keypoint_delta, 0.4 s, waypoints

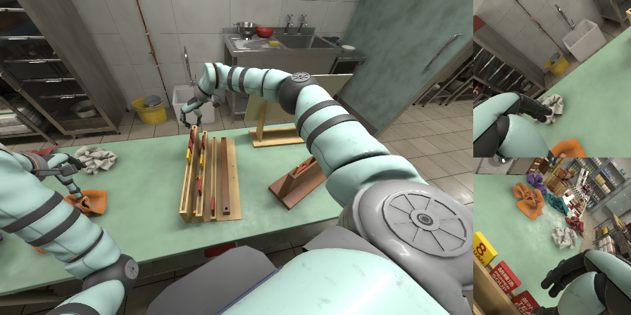R -156 407 503, 1 100 0, -98 1 -18, 22, tips 12 22 105, 20 56 105, 5 56 106. L -389 366 215, 0 100 0, 48 0 -88, 81, tips 13 10 103, 18 -89 104, 3 -90 105. Base. Head -29 46. Camera 605, 3 77 64, 100 -4 0

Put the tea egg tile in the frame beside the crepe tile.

R482529509497500497496499505t500500500i500499500 L500500500 B500500500
